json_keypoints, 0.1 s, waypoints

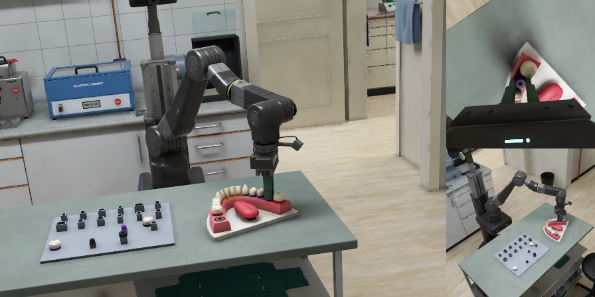R 656 280 938, 0 0 -100, 95 -33 0, 20. Base. Camera 2191 44 1567, -95 7 -30, 10 99 -8
{"arm": {"points": [656.2, 279.8, 1057.8, 636.7, 286.3, 937.9, 674.8, 273.1, 937.8]}, "base": [0.0, 0.0, 0.000]}

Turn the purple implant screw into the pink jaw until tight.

{"arm": {"points": [656.7, 279.6, 1057.9, 640.1, 289.0, 937.9, 671.9, 270.1, 937.8]}, "base": [0.2, 0.0, 0.000]}
